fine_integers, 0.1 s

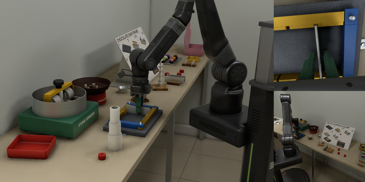R 221 377 43, 0 0 -100, 55 -83 0, 16. Base. Camera -958 1314 639, 75 -58 -32, -61 -79 1
22051,37744,4343,30066,9080,41,1600,0,0,0

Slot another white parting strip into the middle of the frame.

21972,37779,5246,30059,9093,26,1600,4,2,0
